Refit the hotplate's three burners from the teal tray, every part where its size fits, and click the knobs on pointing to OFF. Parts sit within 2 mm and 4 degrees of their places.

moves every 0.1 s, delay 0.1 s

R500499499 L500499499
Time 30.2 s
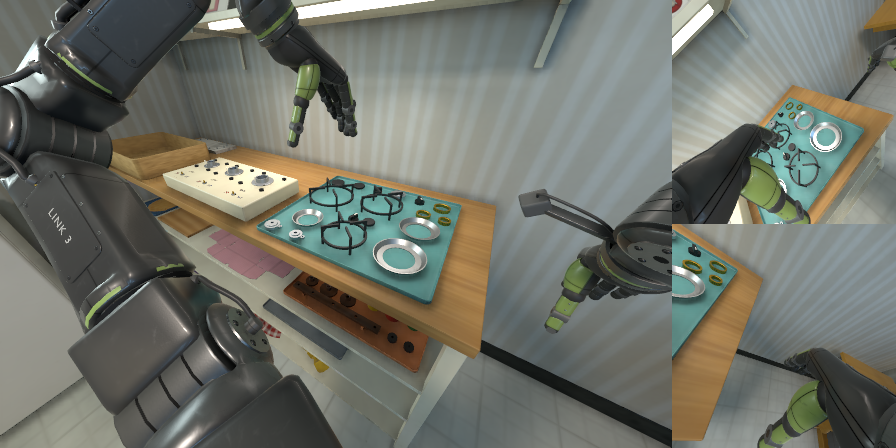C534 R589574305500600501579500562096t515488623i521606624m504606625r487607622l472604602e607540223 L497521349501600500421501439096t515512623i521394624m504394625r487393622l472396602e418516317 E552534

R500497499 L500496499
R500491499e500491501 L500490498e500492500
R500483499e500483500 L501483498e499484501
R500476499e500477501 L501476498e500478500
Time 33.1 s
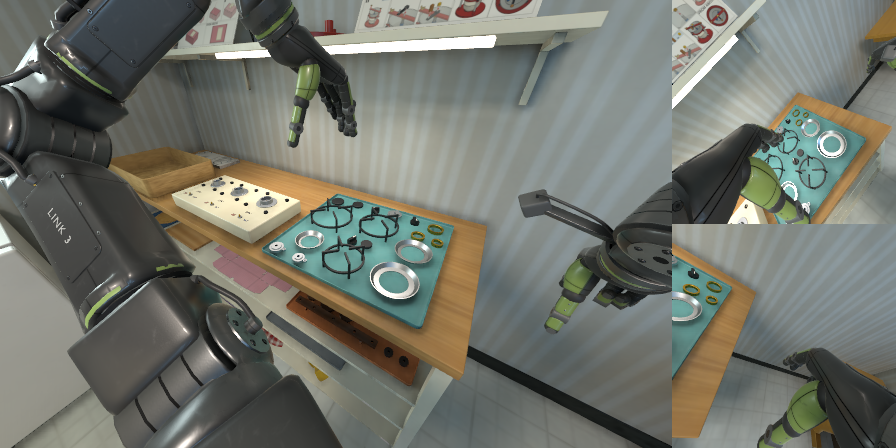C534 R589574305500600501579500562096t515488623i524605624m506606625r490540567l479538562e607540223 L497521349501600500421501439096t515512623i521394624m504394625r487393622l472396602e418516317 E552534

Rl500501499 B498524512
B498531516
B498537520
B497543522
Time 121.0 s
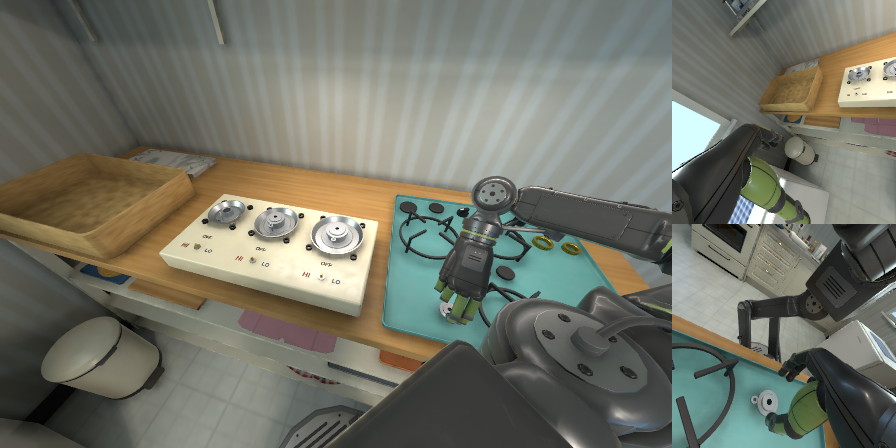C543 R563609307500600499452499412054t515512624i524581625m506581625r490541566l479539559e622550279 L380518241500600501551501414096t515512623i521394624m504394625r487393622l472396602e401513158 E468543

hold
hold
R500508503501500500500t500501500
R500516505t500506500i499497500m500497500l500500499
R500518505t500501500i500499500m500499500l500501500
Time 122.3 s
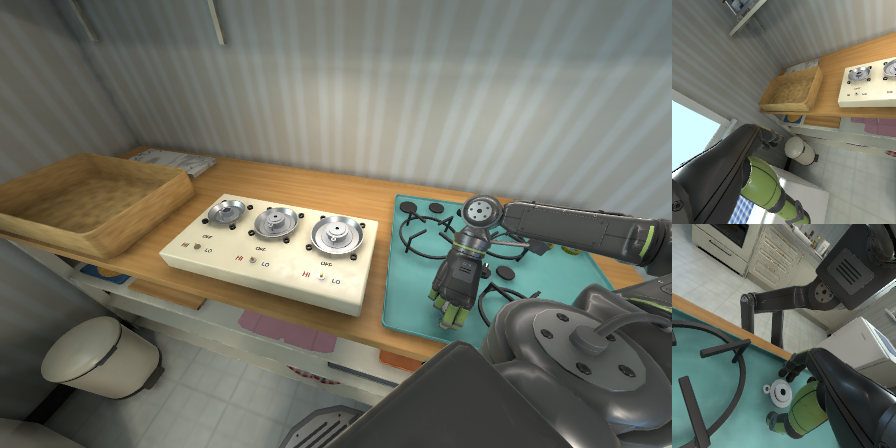C543 R563619309500600500452500412051t515514624i524580625m506580625r490540566l478539560e621551282 L380518241500600501551501414096t515512623i521394624m504394625r487393622l472396602e401513159 E468543

R499500500t500505500i500495500m500495500
hold
Rt500505500i500495500m500495500
Rt500504500i500495500m500495500
Rt500504500i500495500m500495500
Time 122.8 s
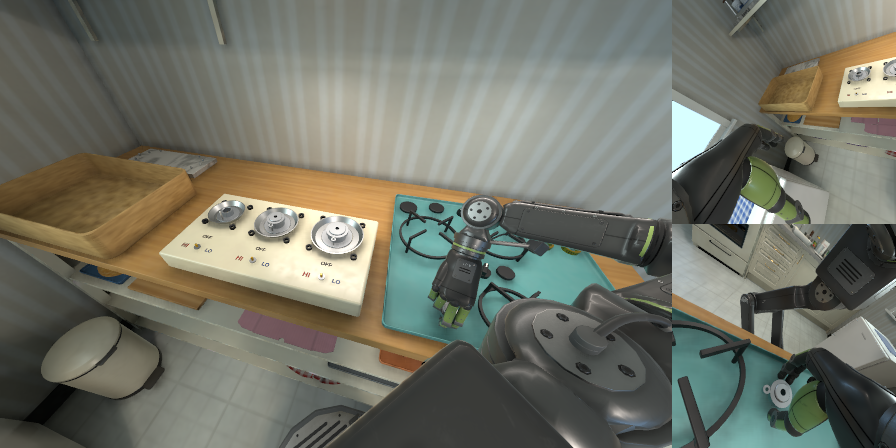C543 R563619309500600500452500412042t515518624i524575625m506575625r490540566l478539560e621551282 L380518241500600501551501414096t515512623i521394624m504394625r487393622l472396602e401513159 E468543

Rt500504500i500495500m500495500
Rt500504500i500495500m500495500
Ri500499500m500499500
Rt501511498i499496499m500496499r500500498l501500498
Rt502519495i499493498m500493497r500500497
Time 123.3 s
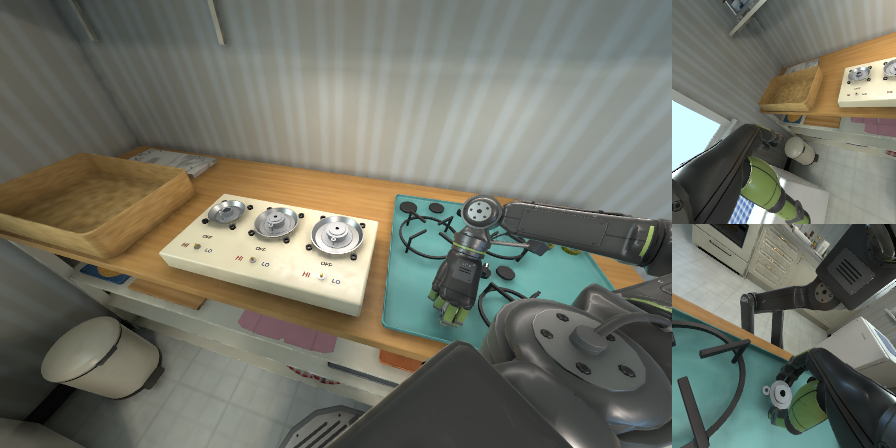C543 R563619309500600500452500412035t515520625i524571626m506571626r490540566l478539560e621551282 L380518241500600501551501414096t515512623i521394624m504394625r487393622l472396602e401513159 E468543

Rt502521495i499490498m500491497l501501497
Rt501521494i499488497m500489496r500500497l501500497
Rt501520495r500500497
Rr500500497l500500498
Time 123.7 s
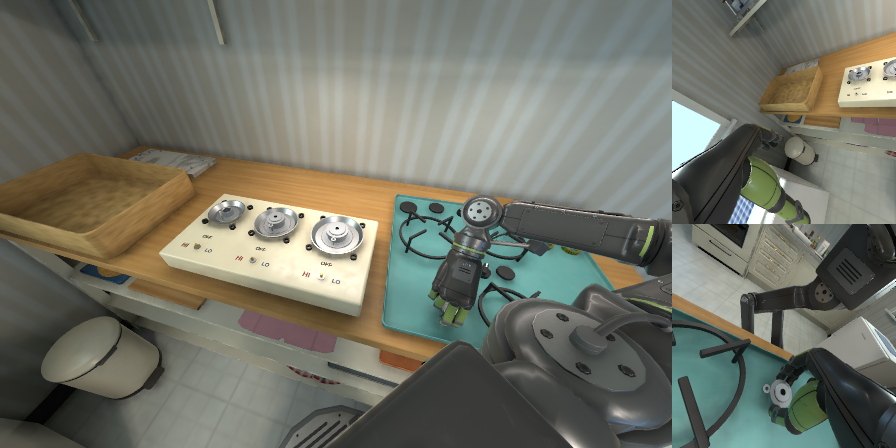C543 R563619309500600500452500412032t515523624i524570625m506570625r490540563l479539556e621551282 L380518241500600501551501414096t515512623i521394624m504394625r487393622l472396602e401513159 E468543

Rr500500497l500500498
R499494501
R497486502r500500497l500501498
R488476506500504500500
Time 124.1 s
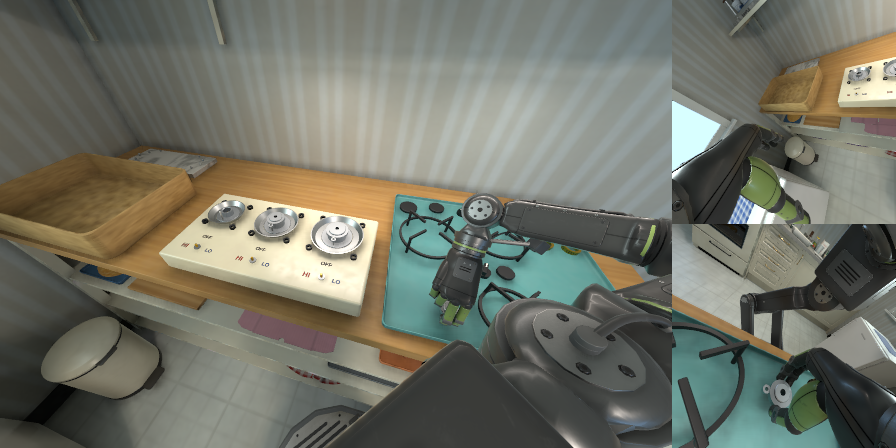C543 R563618309500600500452500412032t515523624i524570625m506570625r491540559l479539554e621551282 L380518241500600501551501414096t515512623i521394624m504394625r487393622l472396602e401513159 E468543

R474466513500510500500
R462462519500514500500r499501498l500501498
R454464523500516499500
R450470525500517499500
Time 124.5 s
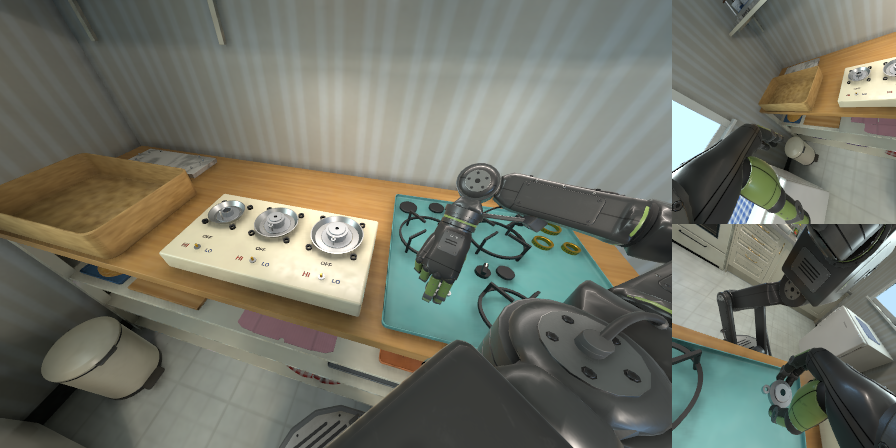C543 R551603315500600500439500421032t515523624i524570625m506570625r490541557l479541552e619552288 L380518241500600501551501414096t515512623i521394624m504394625r487393622l472396602e401513159 E468543

R446475526500518500500r500502499l500501499
R444479527500519500500
R443483527500519500500
R443488527501519500500
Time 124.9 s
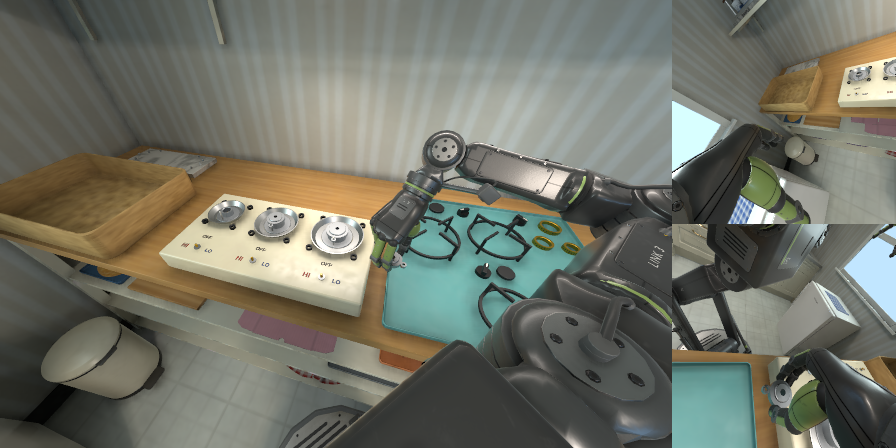C543 R527592326501600499420501440032t515523624i524570625m506570625r490542556l478542551e610554306 L380518241500600501551501414096t515512623i521394624m504394625r487393622l472396602e401513158 E468543

R443491528501519500500e466498536 Le500500500
R442494528501519501500
R443496528501519501500
R442499528501519500500
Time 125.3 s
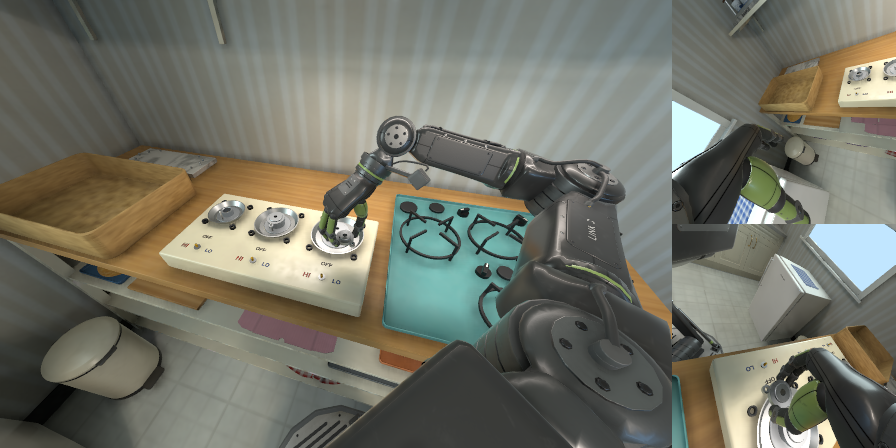C543 R502589338500600499406500465032t515523624i524570625m506570625r490543556l478542551e595553323 L380518241500600501551501414096t515512623i521394624m504394625r487393622l472396602e402513158 E468543

R442501528501519500500
R443502528501519500500e454494522
R443502529502520500500
R443502529502520500500
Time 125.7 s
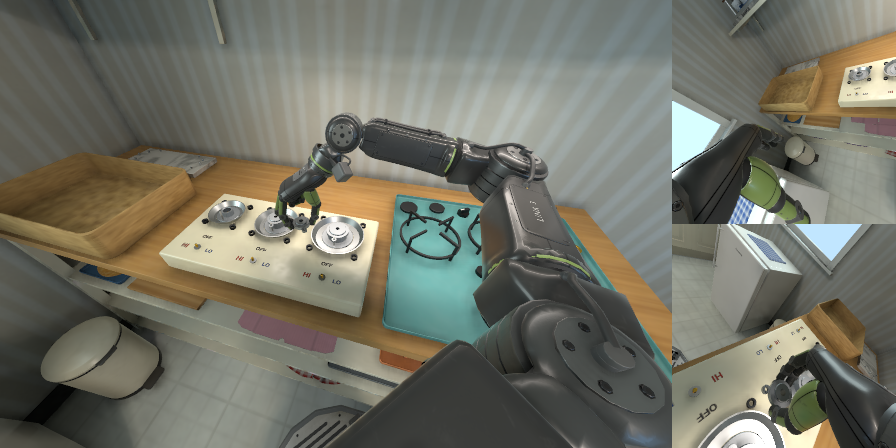C543 R477589350501600498400501493032t515523624i524570625m506570625r490543556l478542551e575552335 L380518241500600501551501414096t515512623i521394624m504394625r487393622l472396602e402513158 E468543

R444503528502519500500
R444503529502519500500e444494508
R443504529502519500500e441492503
R444505529502519500500e439494498
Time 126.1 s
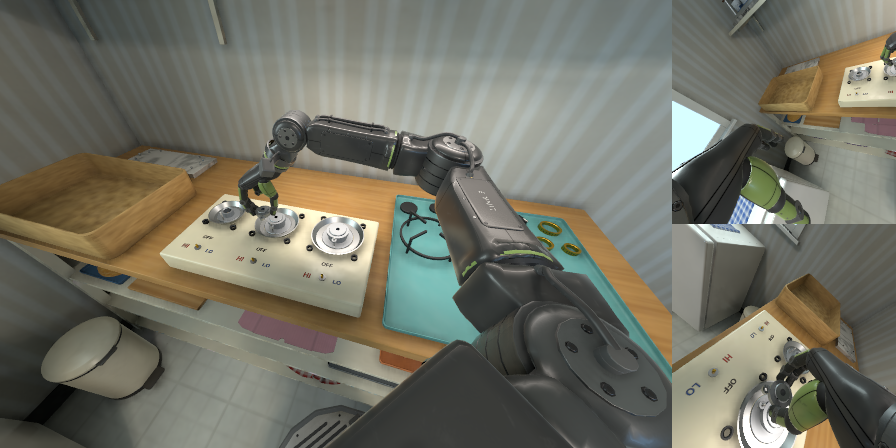C543 R452590362501600498402501522032t515523624i524570625m506570625r490543556l478542551e551550341 L380519241500600501551501414096t515512623i521394624m504394625r487393622l472396602e402514158 E468543

R444506529502519500500e436498492
R450505527502517500500e437498487
R458506523502515500500
R470506517502511501500
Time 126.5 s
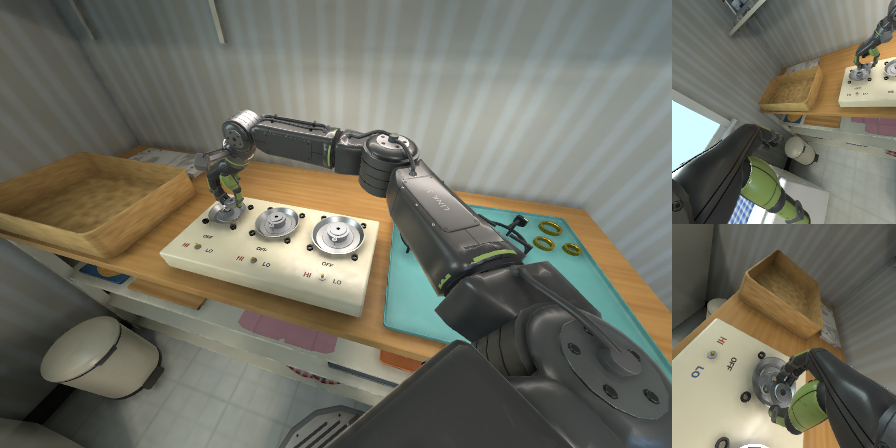C543 R428592374501600498411502546032t515523624i524570625m506570625r490543556l478542551e524548338 L380519241500600501551501414096t515512623i521394624m504394625r487393622l472396602e402513158 E468543

R486508510502506500500
R497508506502503500500
hold
hold
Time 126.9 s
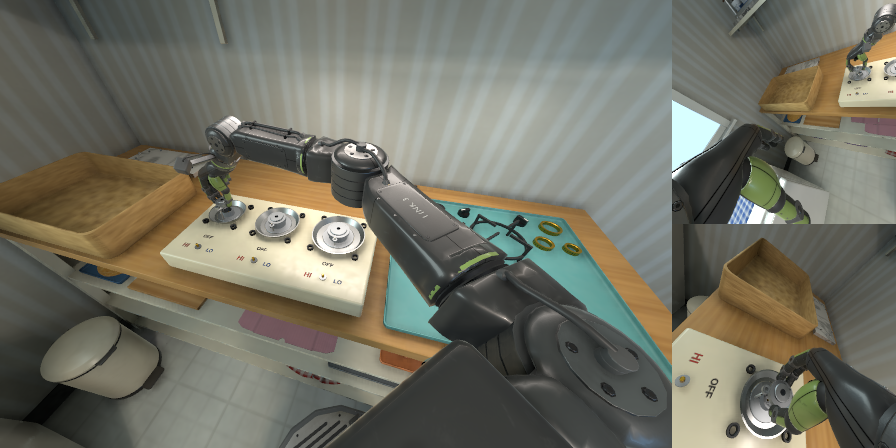C543 R421595378500600499416501554032t515523624i524570625m506570625r490543556l478542551e511549334 L381518241500600501551501414096t515512623i521394624m504394625r487393622l472396602e403513158 E468543

hold
hold
hold
hold
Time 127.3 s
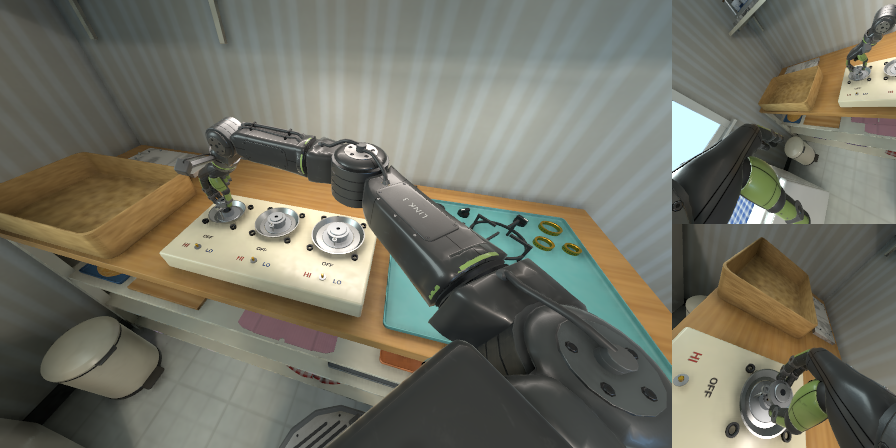C543 R421595378500600500416500554032t515523624i524570625m506570625r490543556l478542551e511550334 L380519241500600501551501414096t515512623i521394624m504394625r487393622l472396602e402513158 E468543

R503498499
R504498499
R503498499
hold
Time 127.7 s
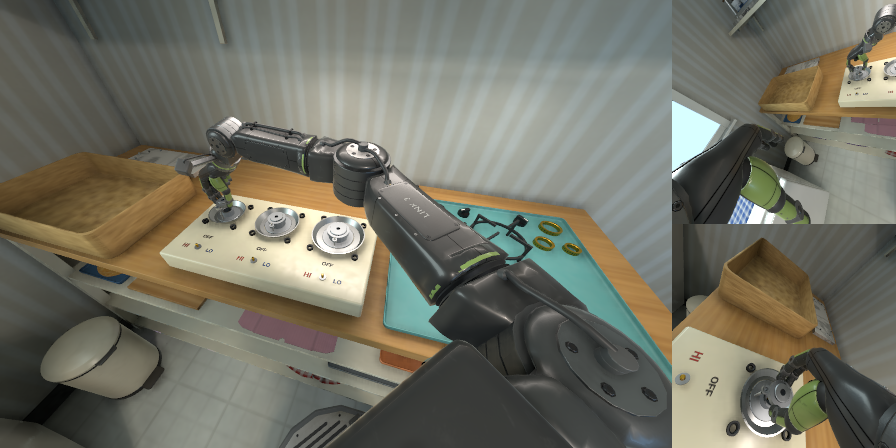C543 R422595377500600500416500554032t515523624i524570625m506570625r490543556l478542551e512549334 L380519241500600501551501414096t515512623i521394624m504394625r487393622l472396602e402513158 E468543

hold
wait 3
R502501500499499501500
R502504500499498502500
R502504500
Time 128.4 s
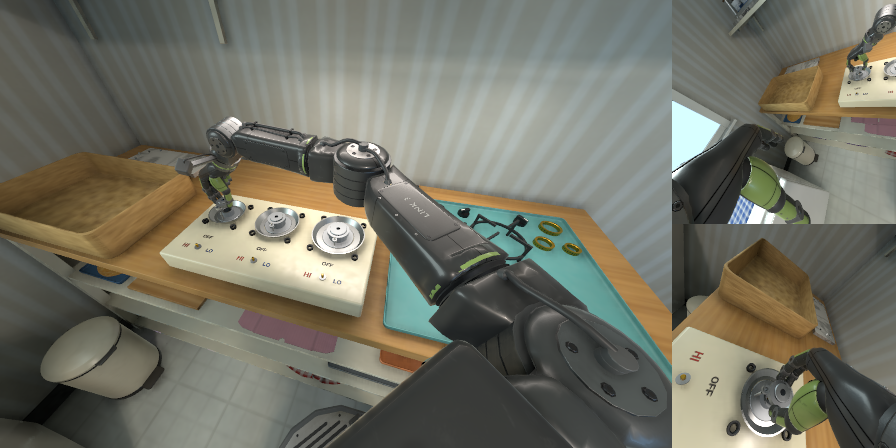C543 R422595377500600500415500553032t515523624i524570625m506570625r490543556l478542551e512550334 L380519241500600501551501414096t515512623i521394624m504394625r487393622l472396602e402513158 E468543

R502504500
R501505499
R501506499
R501505499
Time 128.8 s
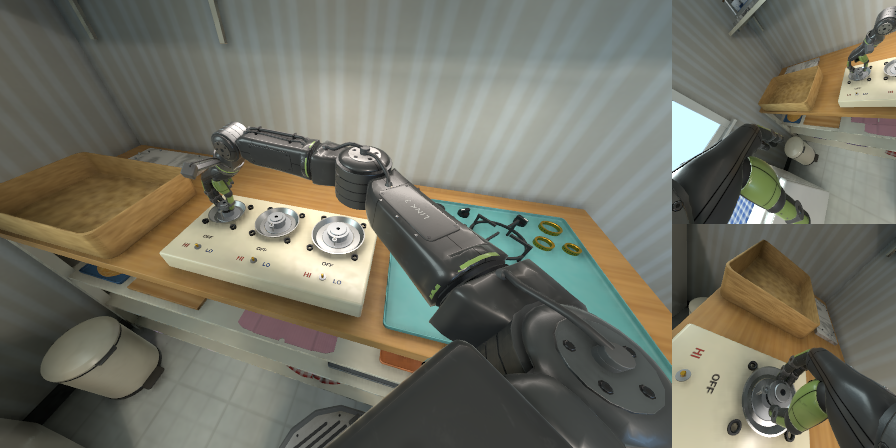C543 R422598378499600499415499552032t515523624i524570625m506570625r490543556l478542551e513552334 L380519241500600501551501414096t515512623i521394624m504394625r487393622l472396602e402513158 E468543

R502505499
R502504500
R501503500
hold
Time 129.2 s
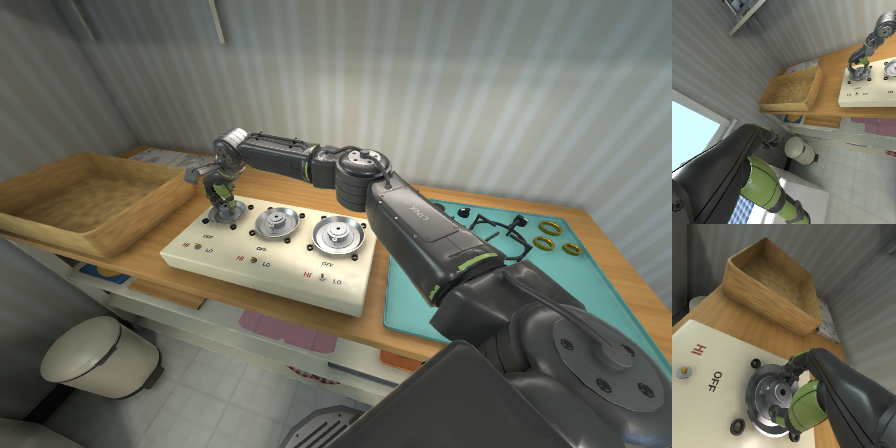C543 R422601378499600499415499552032t515523624i524570625m506570625r490543556l478542551e513553335 L380519241500600501551501414096t515512623i521394624m504394625r487393622l472396602e402513158 E468543

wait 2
Rt500510498i499494499m500495499
R502499499t501500500i500500501m500499500
R502498500t500498500i500502500m500502500
R502496500t500496500i500504500m500504500
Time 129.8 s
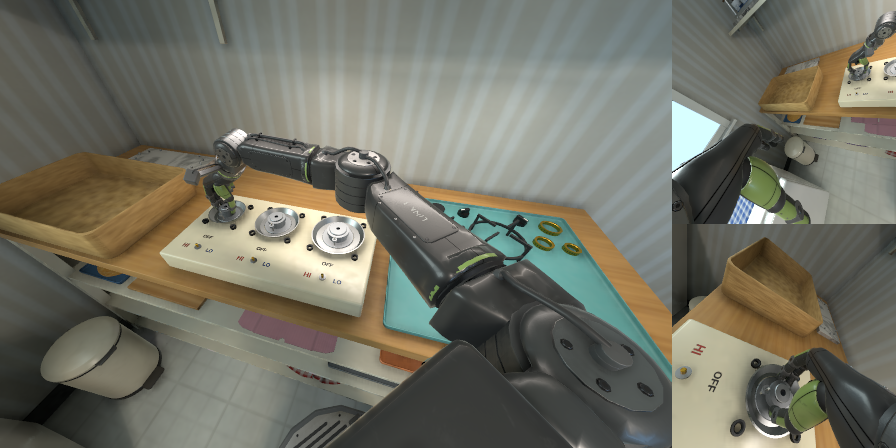C543 R422601377499600499415499552034t515522624i524570626m506570625r490543556l478542551e513553335 L380519241500600501551501414096t515512623i521394624m504394625r487393622l472396602e402513158 E468543

R503489499t500491500i500511500m500511500r500499502l500499501
R508482499500501501500t500486500i500515500m500515500r500497503l501497503
R527480498500503501500t500489500i500511500m500511500r500498506l500499504
R549482497499505500500t500494500r500499504l500499503e553484516
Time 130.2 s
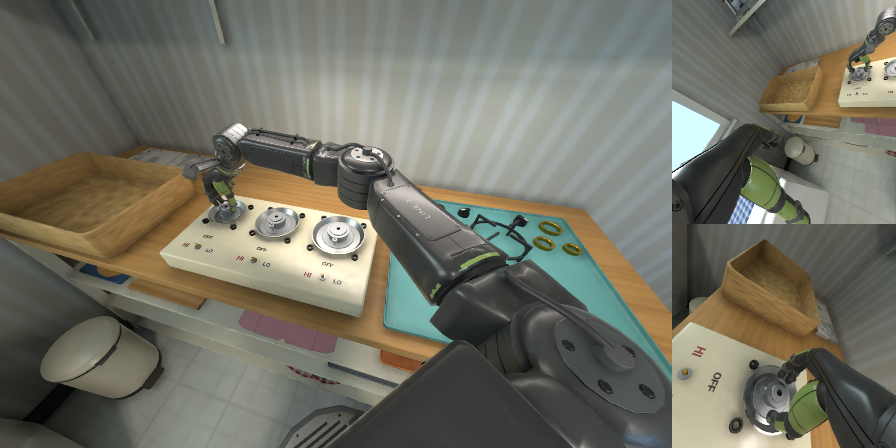C543 R423597377498600499415499553053t515513625i524581626m506580625r490541557l478541552e515551335 L380519241500600501551501414096t515512623i521394624m504394625r487393622l472396602e402513158 E468543

R562486497499506500500t500499500r500500503l501499506
R565491496499506500500r500500502
R567495495500507499500r500500502
R566496495500507499500r500500502
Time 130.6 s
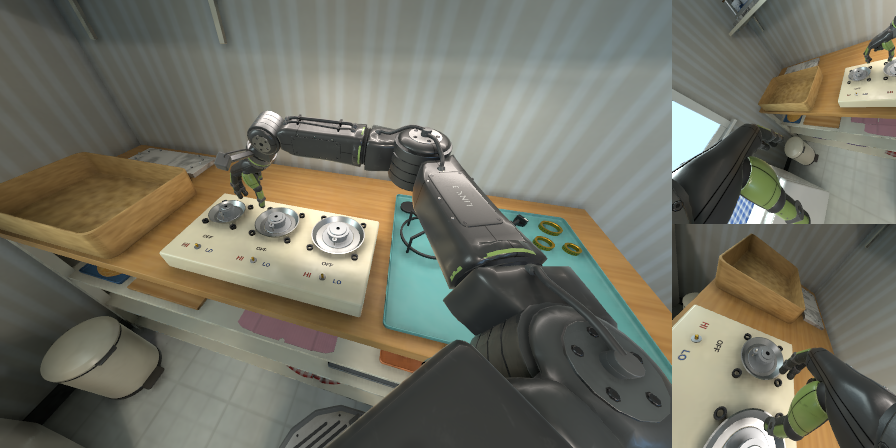C543 R447591376498600499420499559063t515507625i524586626m506586625r490540562l479539558e541546341 L381518241500600501551501414096t515512623i521394624m504394625r487393622l472396602e402513158 E468543

R566497495499507500500r500500502e562498492
R565497495499507500500r500500502
R567498495499507499500r500500502
R567499495499506499500
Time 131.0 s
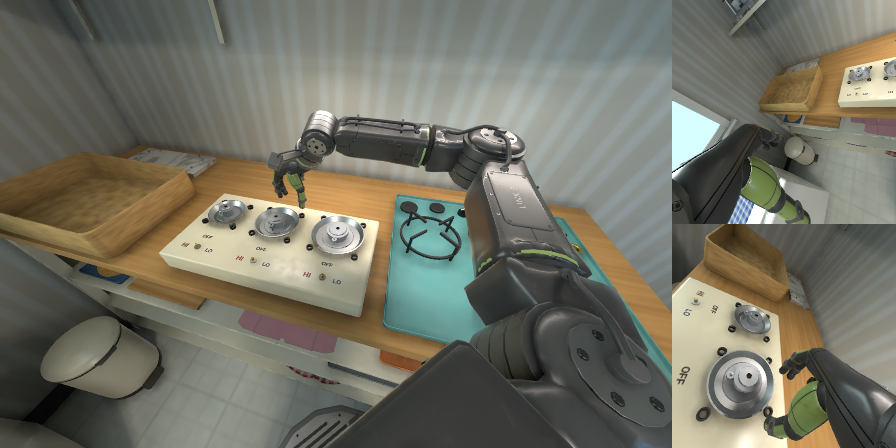C543 R475590374498600500427499568063t515508625i524586626m506586625r490540565l479539559e568546337 L380518241500600501551501414096t515512623i521394624m504394625r487393622l472396602e402513158 E468543

R566499495499506499500
R566499495500507500500
R566499495500507500500
R566499496499506499500
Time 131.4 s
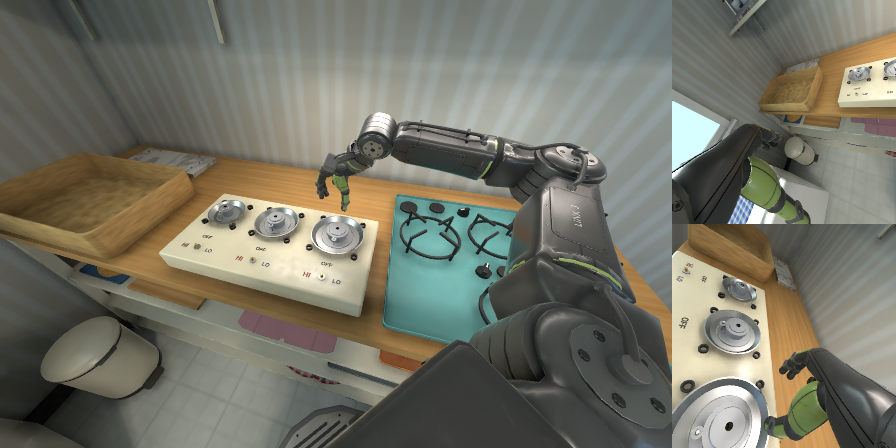C543 R503590371498600500434499575063t515508625i524586626m506586625r490540566l479539559e592549326 L380518241500600501551501414096t515512623i521394624m504394625r487393622l472396602e402513158 E468543

R564499496499506499500
R564500495500507499500
R565500495500507499500
R563500496499506500500
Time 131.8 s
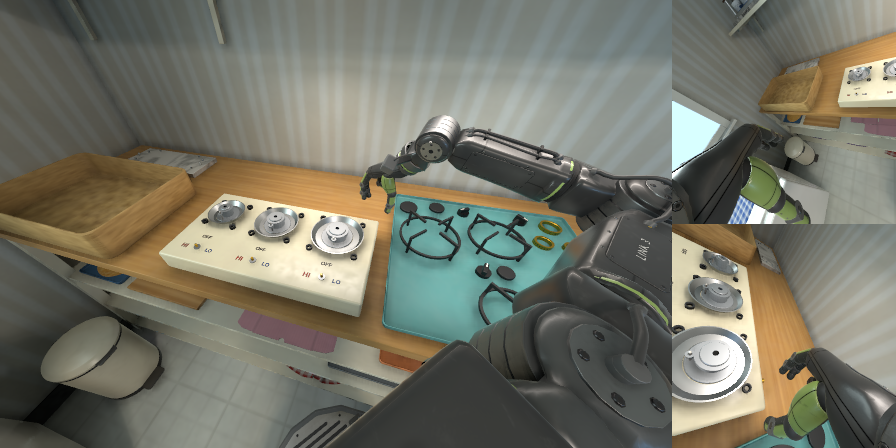C543 R532590369499600500442499581063t515508625i524586626m506586625r490540566l479539559e609553308 L380518241500600501551501414096t515512623i521394624m504394625r487393622l472396602e401513158 E468543

R563500496499506500500e520512458
R563500496500507499500e516514461
R563500496500507499500e513511463
R564502496499507499500e510511465
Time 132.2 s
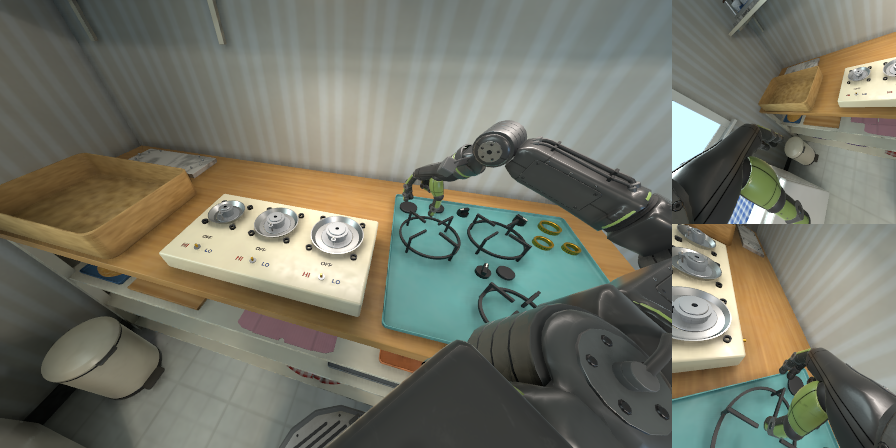C543 R560590367499600500450499587063t515508625i524586626m506586625r490540566l479539559e619559289 L380518241500600501551501414096t515512623i521394624m504394625r487393622l472396602e401513158 E468543

R563502496499506500500
R564502497500506500500
R563503497500507499500
R563504497500507499500e502506483
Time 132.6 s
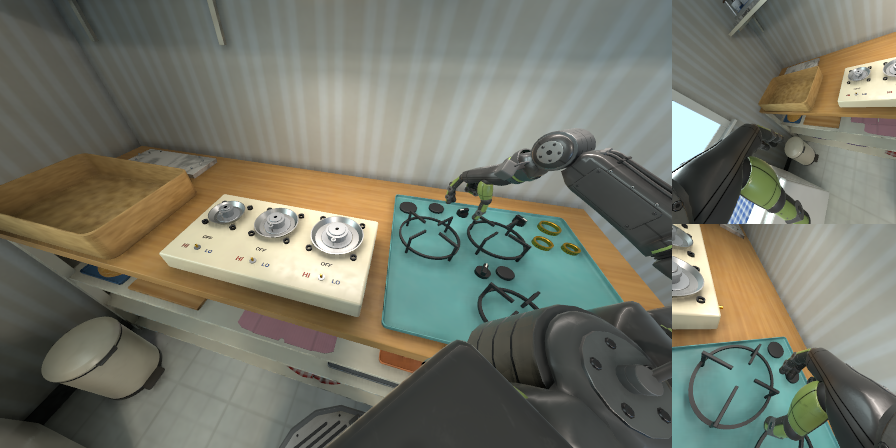C543 R589592365499600500459500591063t515508625i524586626m506586625r490540566l479539559e622563275 L380519241500600501551501414096t515512623i521394624m504394625r487393622l472396602e401514158 E468543

R563504497500506499500e501505488
R563505497500507499500e500505493
R562507496500507499500
R562510496499507499500
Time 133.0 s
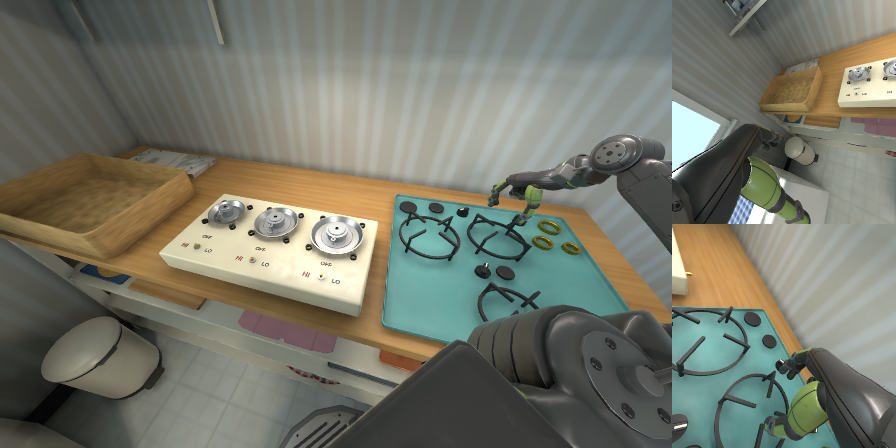C543 R617594363499600500469500595063t515508625i524586626m506586625r490540566l479539559e622565269 L380518241500600501551501414096t515512623i521394624m504394625r487393622l472396602e401513159 E468543

R561513497500506499500
R558517497500506499500
R547521498500506499500
R533524499500504499500
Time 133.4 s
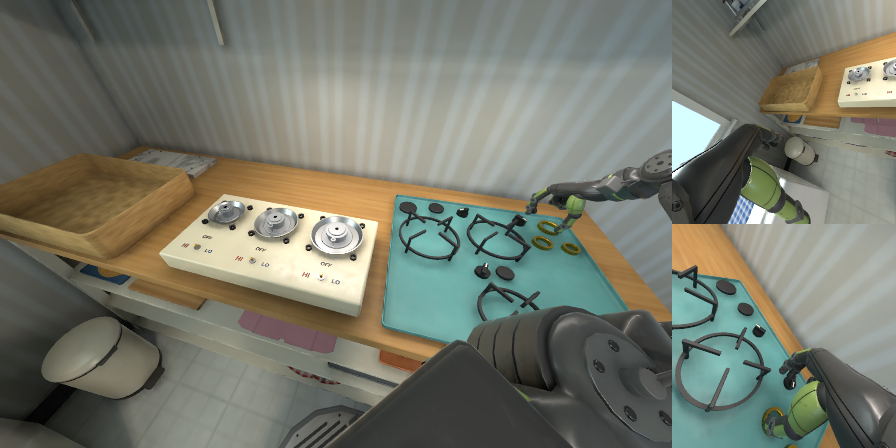C543 R644600361499600499478500598063t515508625i524586626m506586625r490540566l479539559e622565272 L380519241500600501551501414096t515512623i521394624m504394625r487393622l472396602e401514159 E468543

R517521499500502499500
R505514500
R500506500500501499500
hold
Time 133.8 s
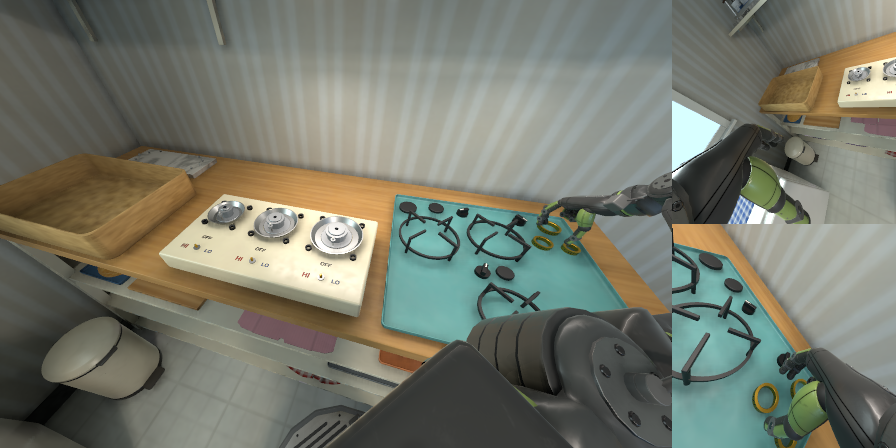C543 R654609360499600499482500598063t515508625i524586626m506586625r490540566l479539559e621566275 L380518241500600501551501414096t515512623i521394624m504394625r487393622l472396602e401514158 E468543

hold
R498499501
R498500501
R497507501501500500500t500506500i499498500m500497500r500500499
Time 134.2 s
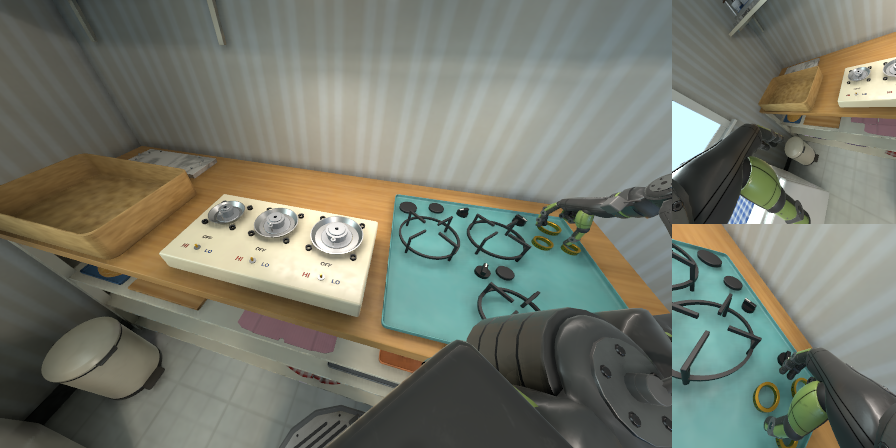C543 R654610360500600499483501598063t515508625i524586626m506586625r490540566l479539559e621567274 L380518241500600501551501414096t515512623i521394624m504394625r487393622l472396602e401514159 E468543

R497515501502500500500t499500500i499501500m500499500r500500501
R498518501t500508500i499496500m500496500r500500499l500501499
R499517501t500499500i500499500m500501500r500500501l500501500
R499512500m500501500
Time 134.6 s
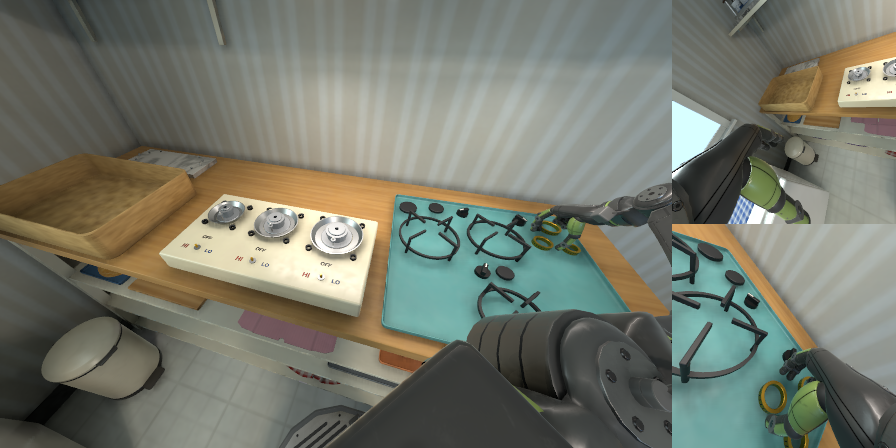C543 R654617361500600501482499598057t515512625i523584626m506583625r490540566l479539559e621569274 L380518241500600501551501414096t515512623i521394624m504394625r487393622l472396602e401514159 E468543

R498508500l500500501
R498504500
R498502500
hold
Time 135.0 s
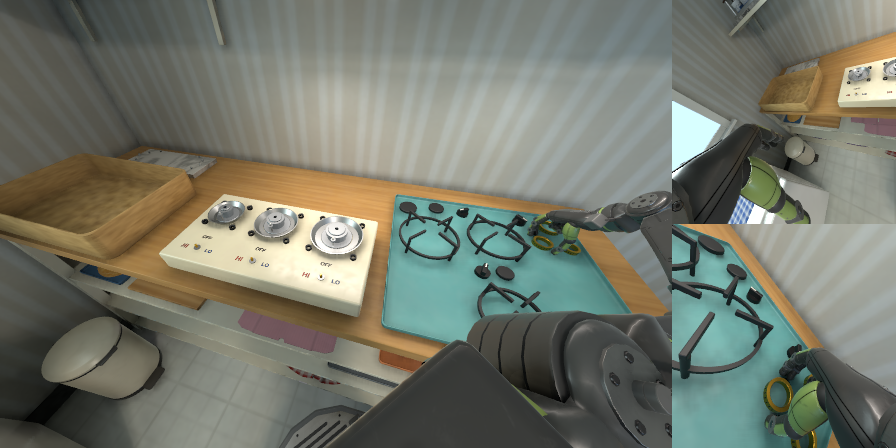C543 R654620360500600501483499598059t515510625i523584626m506585625r490540566l479539560e621571274 L380518241500600501551501414096t515512623i521394624m504394625r487393622l472396602e401514158 E468543

R499500501
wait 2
Rt500504500i500496500m500495500
hold
Ri500495500
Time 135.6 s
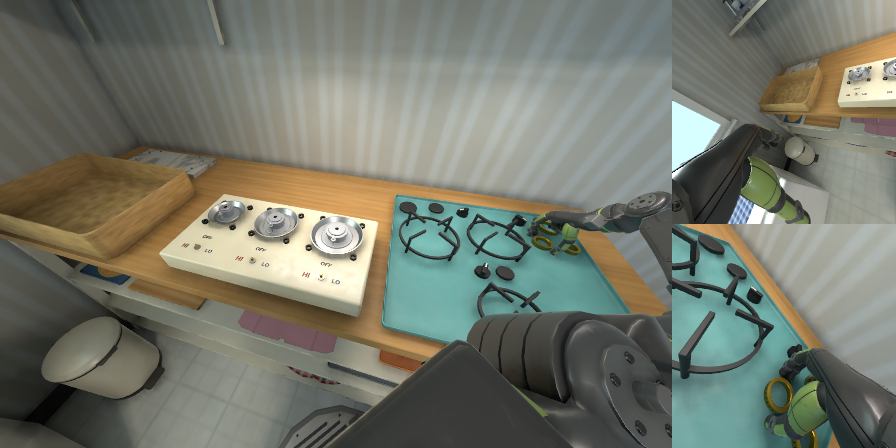C543 R654620361500600501483499598058t515510625i523582626m506583625r490540566l479539560e621571274 L380519241500600501551501414096t515512623i521394624m504394625r487393622l472396602e401514159 E468543

Rt500504500i500495500m500495500
Rt500504500i500495500m500495500
Rt500504500i500495500m500495500
Rt500504500i500494500m500495500
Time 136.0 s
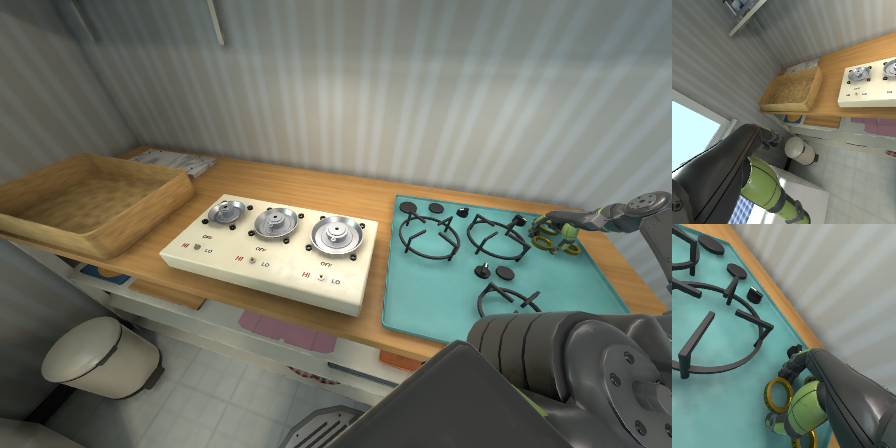C543 R654620361500600501483499598050t515513625i524578626m506577625r490540566l479539560e621571274 L380519241500600501551501414096t515512623i521394624m504394625r487393622l472396602e401514159 E468543

Rt500505500i500494500m500495500
Ri500494500m500499500
Rt500500499i500493500m500501500
Rt500503499i500497499m500498499
